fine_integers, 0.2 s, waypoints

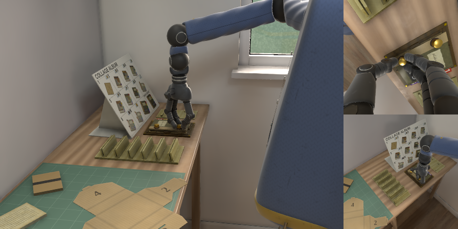R 708 -436 49, 0 -1 -100, 98 -20 1, 14, tips 0 -19 176, 15 18 178, -15 17 178. Base. Camera -86 861 654, 51 -79 -35, -85 -53 -2
70779,-43586,4869,24207,19866,-37,1422,0,-1891,17563,1517,1821,17775,-1517,1742,17827,0,0,0

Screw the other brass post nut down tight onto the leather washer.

70771,-43638,5012,19871,24214,-2,2613,0,-2491,17663,1517,2521,17775,-1517,2542,17827,1,-5,2
